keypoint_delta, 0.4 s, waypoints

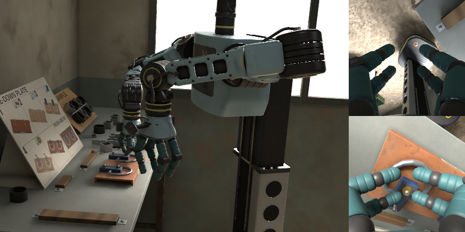R -129 514 1477, 0 100 0, 41 0 -91, 13, tips 19 -14 109, 19 15 109, -19 14 109, -19 -14 109. L -26 375 987, 1 100 -1, -70 1 72, 33, tips 19 25 131, 19 -25 131, -19 -25 131, -19 25 131. Base. Camera 546, 1 24 97, 100 -4 0

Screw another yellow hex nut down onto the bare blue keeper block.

R493500509488501488515501511t500500500i500500500m500500500r500500500 L500500500497500503503500497t500500500i500500500m500499500r500500500 B500500500
